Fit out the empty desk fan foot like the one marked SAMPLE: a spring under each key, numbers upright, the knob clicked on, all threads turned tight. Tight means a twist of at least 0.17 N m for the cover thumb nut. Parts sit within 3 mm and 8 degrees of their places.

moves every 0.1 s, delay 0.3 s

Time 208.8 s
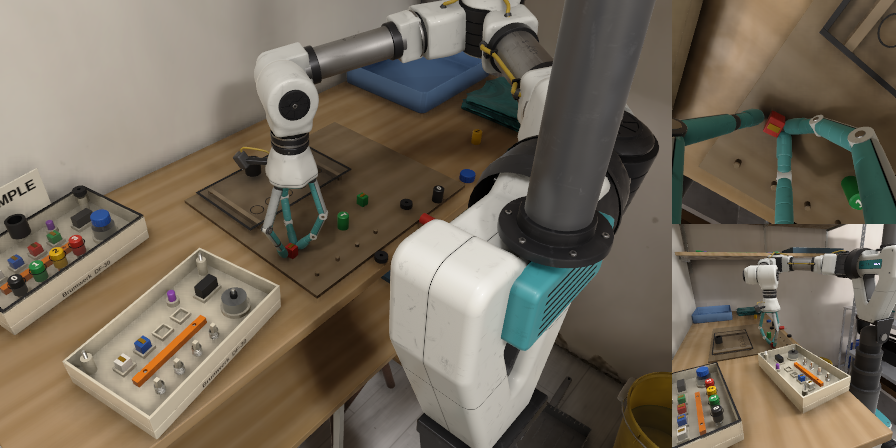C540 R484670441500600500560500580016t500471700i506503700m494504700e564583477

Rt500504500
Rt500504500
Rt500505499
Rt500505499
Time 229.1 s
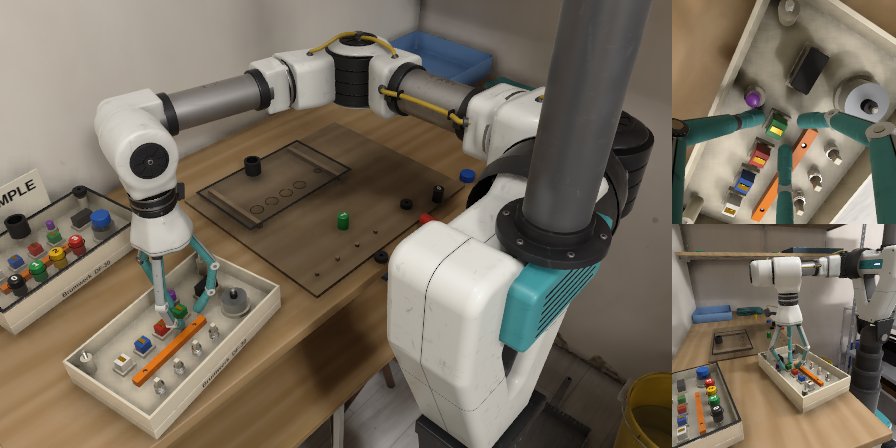C540 R443667398502600498583497445037t500472700i520512700m480512699e511595455

R501484501
R509477507
R523476517
R537479528
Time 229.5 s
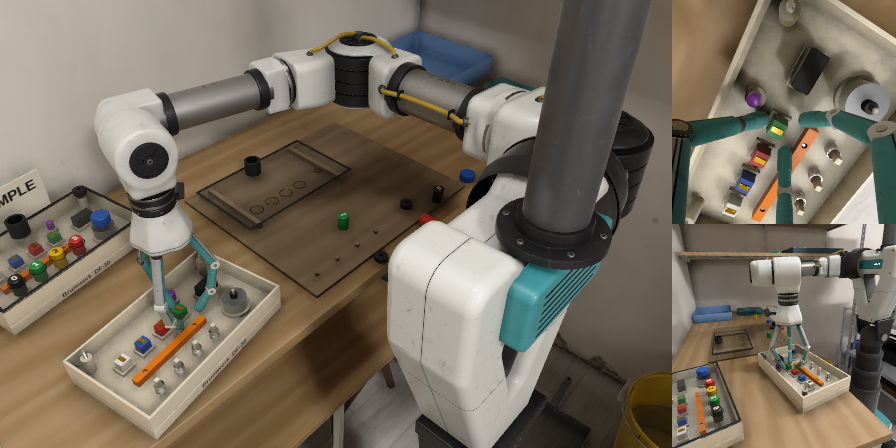C540 R443666398502600498583497445034t500476700i520512700m480512699e511594455

R548483536
R555486540501499500500
R558488542
R558489543
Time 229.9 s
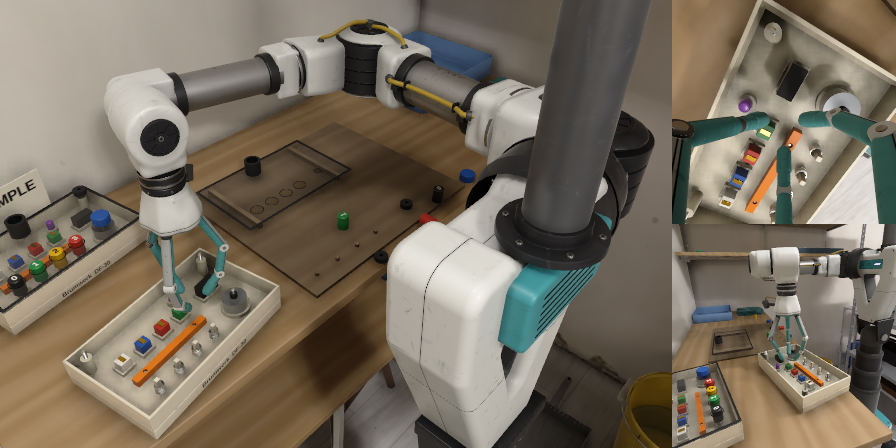C540 R450659404501600498583498445034t500477700i520512700m480512699e521590462

R558490543
R558491543
R558492543500499500500
R558493543
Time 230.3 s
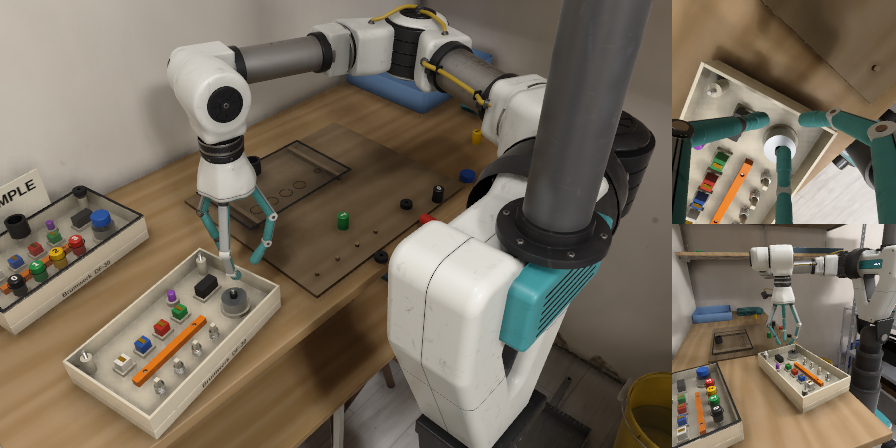C540 R469656418501600499584499445034t500477700i520512700m480512699e542589472

R558494543
R558495542500499499500
R558495542
R558496543501499499500e581497494
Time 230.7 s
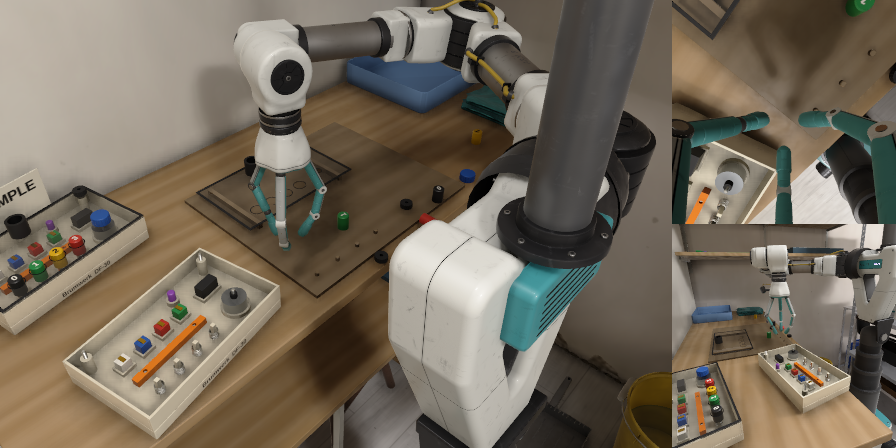C540 R488653432500600499584499446034t500477700i520512700m480512699e567589477

R558496543501499500500e581496488
R558497543501499500500
R559498543
R559499543
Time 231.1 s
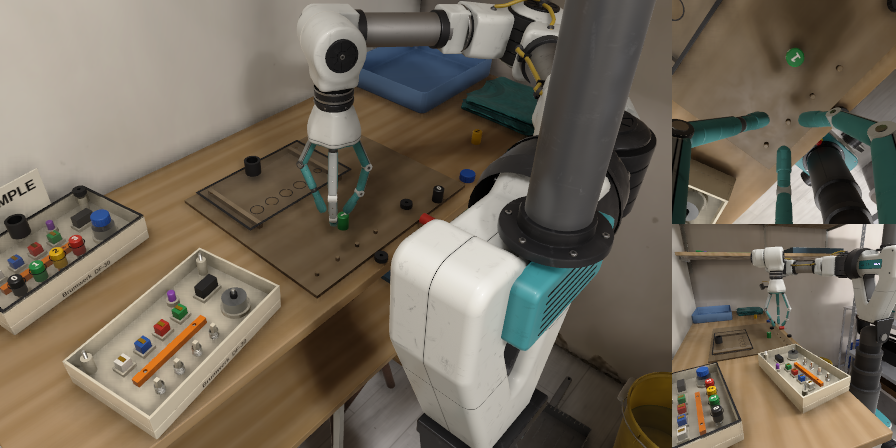C540 R507652445501600499585499447034t500477700i520512700m480512699e592588476

R558500543501499500500
R558501543
R557503543
R555506541
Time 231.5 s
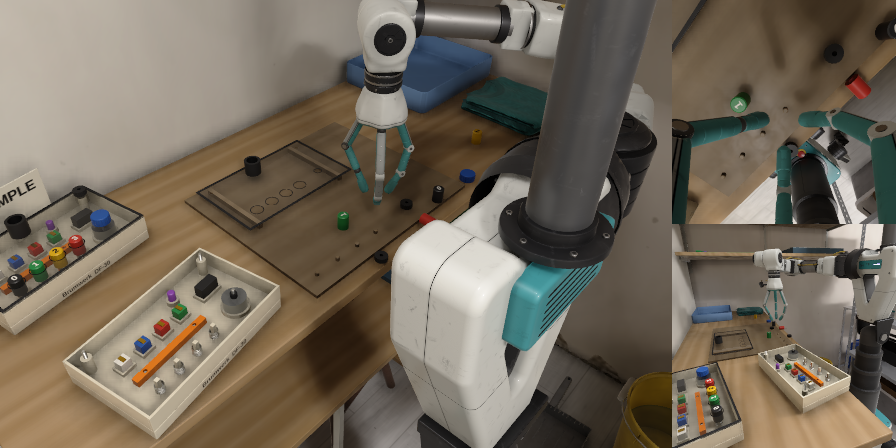C540 R526652459500600499585500447034t500477700i520512700m480512699e616589468

R550509537500499499500
R542513530
R529518521
R518518512501499500500
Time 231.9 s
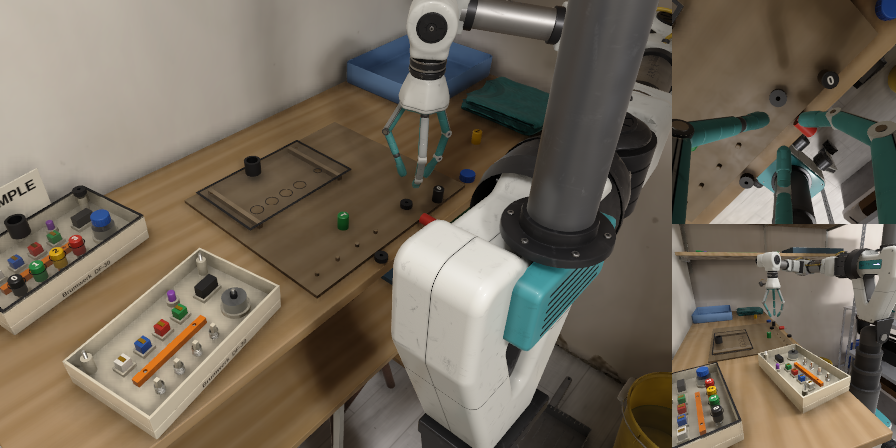C540 R544654473500600500585500448034t500477700i520512700m480512699e633588457

hold
R503505501
hold
hold
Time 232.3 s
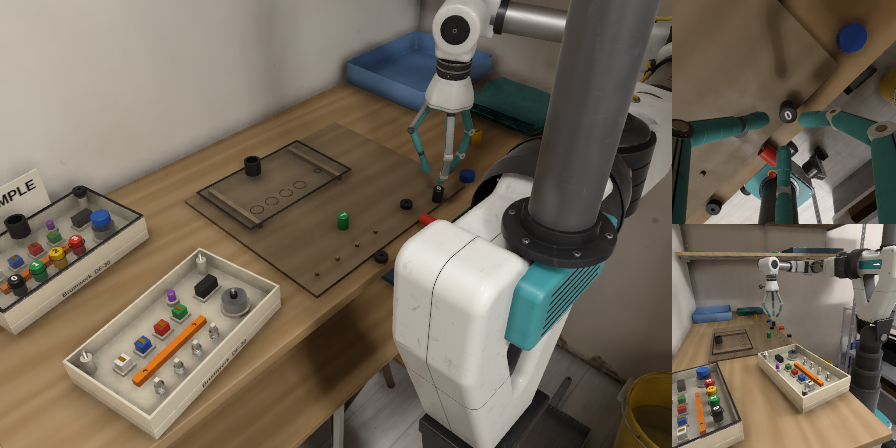C540 R554659480500600499586500449034t500477700i520512700m480512699e638588453

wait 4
R499498499
hold
hold
R499504498
R499511498
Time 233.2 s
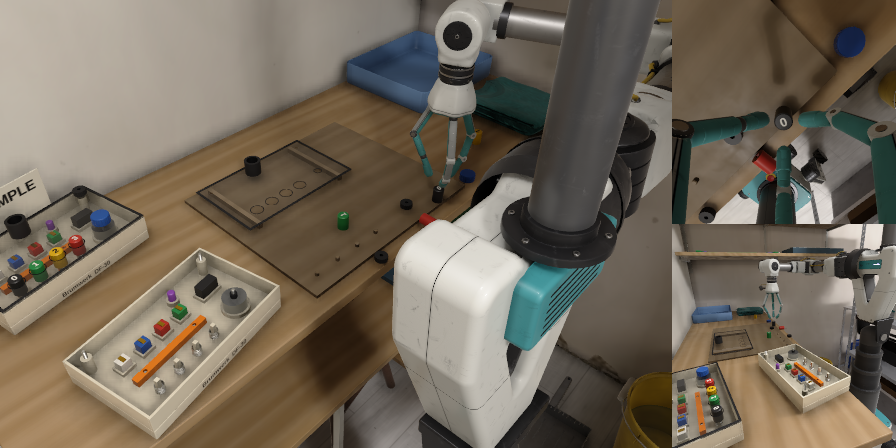C540 R554660480500600500586500449034t500477700i520512700m480512699e638588453

R499518497
R499520498
R500518498
R500515498
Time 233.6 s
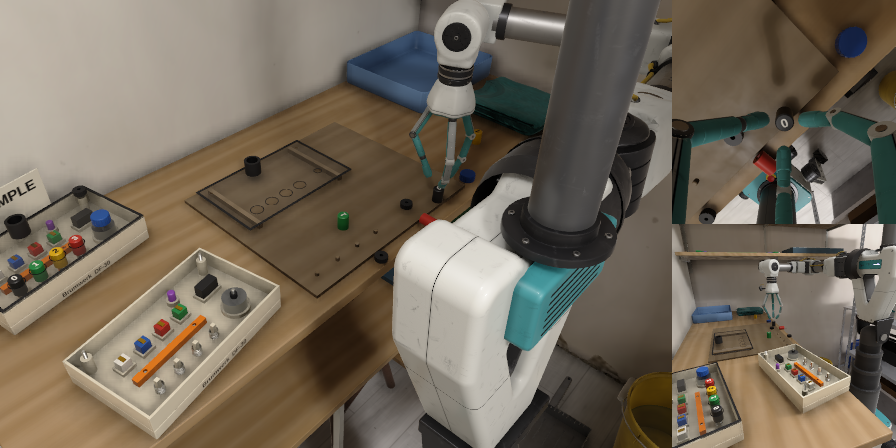C540 R554662480500600500586500449034t500477700i520512700m480512699e638588453

R500509499
R500504499
hold
hold
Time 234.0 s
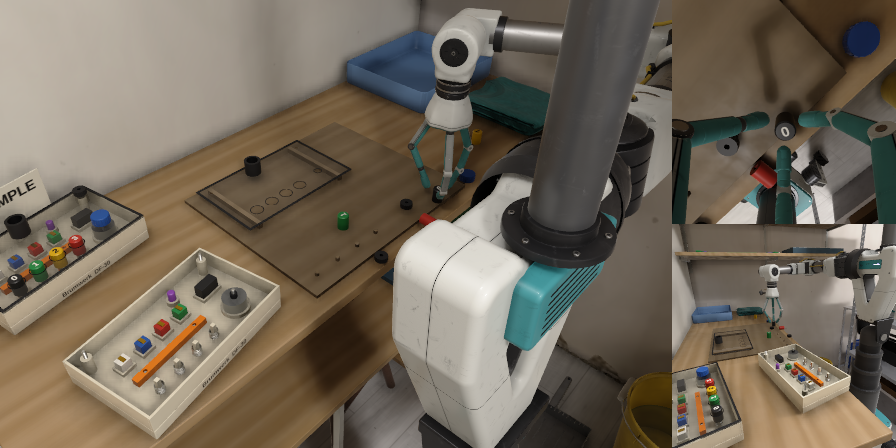C540 R554668480500600500586500449034t500477700i520512700m480512699e638589453

hold
Rt500506500i495497500m504498500
hold
Rt500506500i495497500m504498500
Rt500506500i495497500m504498500
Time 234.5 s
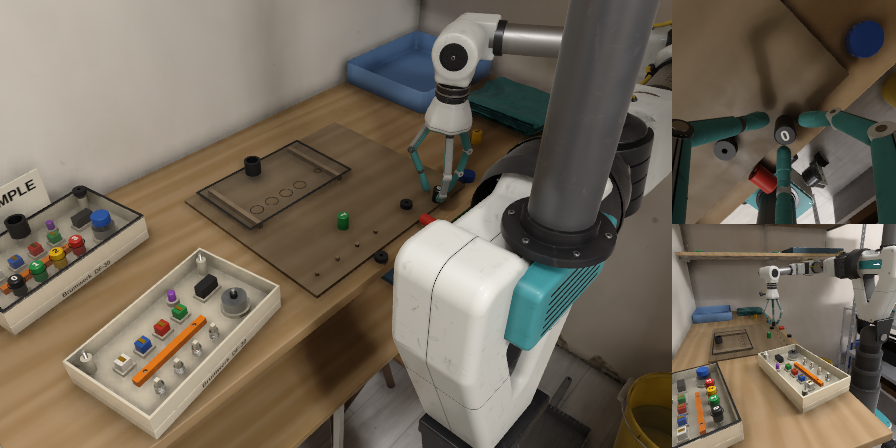C540 R554669480500600500586500449034t500477700i520512700m480511699e638589453

Rt500506500i495497500m504498500
Rt500506500i495497500m504498500
Rt500504498i495497497m505497498
Rt500507496i490494495m509494496
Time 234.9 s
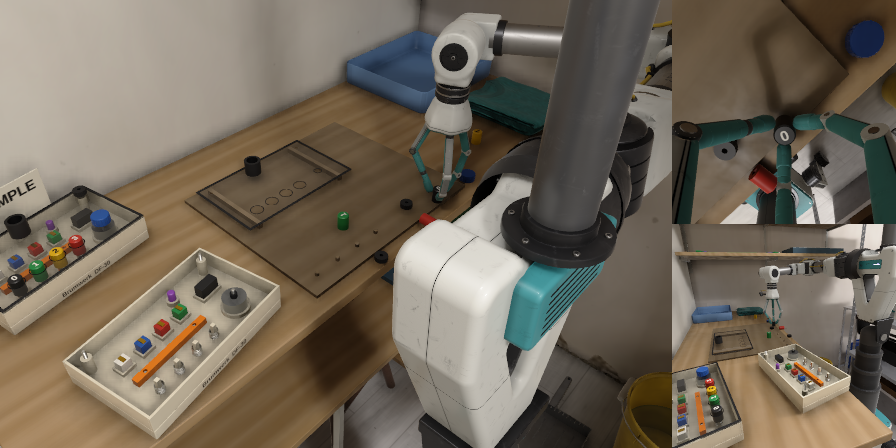C540 R554669480500600500586500449020t500485700i514508700m485509699e638589453

R499494497t500506497
R497485495
R489478487500499500500i491495497
R478478476500497500500
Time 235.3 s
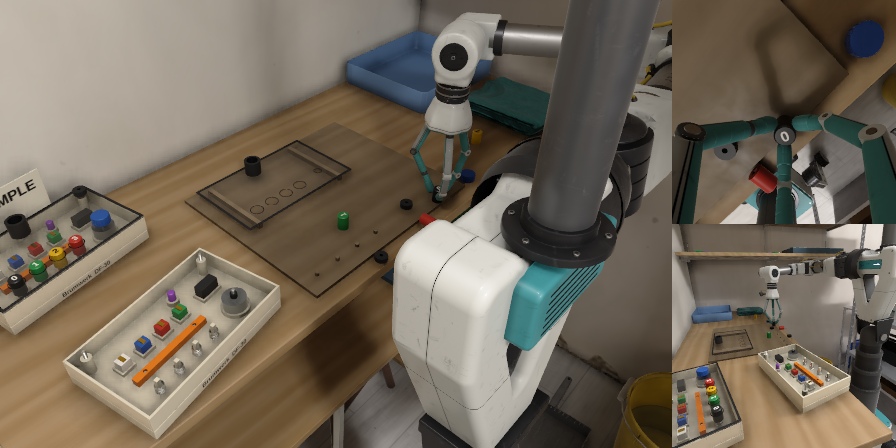C540 R554669480500600500586500449018t500486699i513508699m485509699e638589453

R466481463500495500500
R457484454500494500500
R453486449500493500500e462501527
R451488447500492500500
